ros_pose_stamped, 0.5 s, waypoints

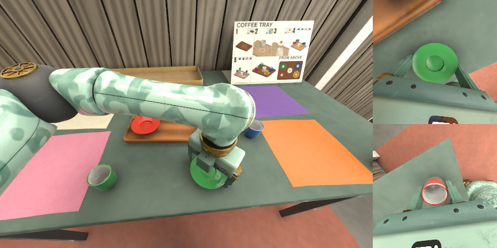R 383 -705 32, -1 0 -100, -97 24 1, 53. L 407 -84 21, 0 -1 -100, -71 -70 1, 101. Base. Head -6 46. Camera 265 -8 354, 69 -7 -72, -10 -100 0
right_pose: {position: {x: 0.3831, y: -0.7049, z: 0.0316}, orientation: {x: 0.618, y: -0.786, z: -0.003, w: 0.003}}
right_gripper: {position: 0.0528}
left_pose: {position: {x: 0.4070, y: -0.0842, z: 0.0214}, orientation: {x: 0.923, y: -0.385, z: 0.003, w: 0.004}}
left_gripper: {position: 0.1014}
base: {forward: 0.0000, left: 0.0000, turn_left: 0.000}
head: {pan: -0.099, tilt: 0.801}

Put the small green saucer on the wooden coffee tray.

right_pose: {position: {x: 0.3831, y: -0.7050, z: 0.0315}, orientation: {x: 0.618, y: -0.786, z: -0.003, w: 0.003}}
right_gripper: {position: 0.0483}
left_pose: {position: {x: 0.4335, y: -0.0438, z: 0.0827}, orientation: {x: 0.923, y: -0.384, z: 0.002, w: 0.010}}
left_gripper: {position: 0.0968}
base: {forward: 0.0001, left: 0.0000, turn_left: 0.000}
head: {pan: -0.098, tilt: 0.801}
